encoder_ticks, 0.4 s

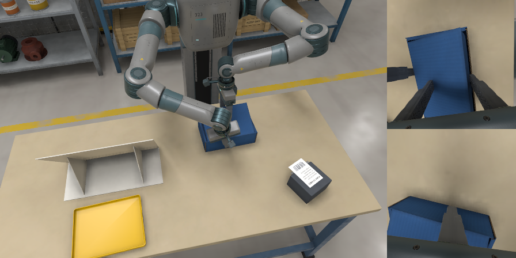R joints 86 21 -101 83 -75 73 -124, 614 -41 55, -21 20 -96, 0 -98 -21, 0. L joints 97 14 -106 116 83 -76 14, 494 -16 109, 13 0 -99, -99 -1 -13, 86. Torso joints 699. Base. Camera 1302 -292 1068, -62 9 -78, 20 98 -4
3030,2292,897,2990,1192,2876,639,0,3154,2202,846,3372,2988,1183,2211,86,699,0,0,2048

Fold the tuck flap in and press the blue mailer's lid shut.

3030,2293,897,2992,1192,2876,640,0,3117,2205,854,3315,3071,1187,2132,85,699,0,0,2048
